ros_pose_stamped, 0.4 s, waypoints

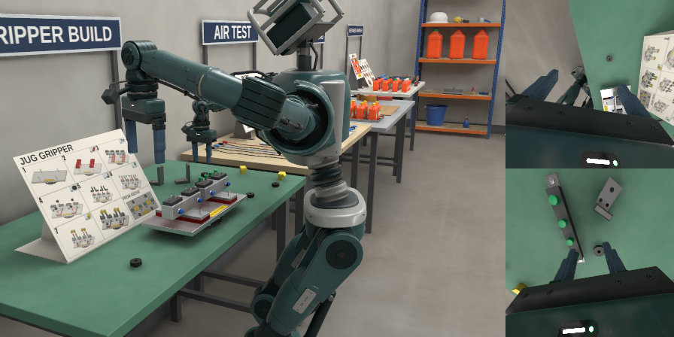R 409 -455 82, -1 2 -100, 94 -35 -1, 48. L 381 383 317, 0 0 -100, 71 -71 0, 110. Base. Camera 65 1425 578, 7 -96 -27, -100 -8 0
right_pose: {position: {x: 0.4092, y: -0.4551, z: 0.0821}, orientation: {x: -0.822, y: -0.569, z: -0.002, w: 0.009}}
right_gripper: {position: 0.0479}
left_pose: {position: {x: 0.3813, y: 0.3826, z: 0.3165}, orientation: {x: 0.924, y: 0.383, z: 0.000, w: 0.002}}
left_gripper: {position: 0.1100}
base: {forward: 0.0000, left: 0.0000, turn_left: 0.000}

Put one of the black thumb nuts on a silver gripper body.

right_pose: {position: {x: 0.4160, y: -0.4921, z: 0.0474}, orientation: {x: -0.823, y: -0.568, z: -0.003, w: 0.008}}
left_pose: {position: {x: 0.3812, y: 0.3828, z: 0.3158}, orientation: {x: 0.924, y: 0.383, z: 0.000, w: 0.002}}
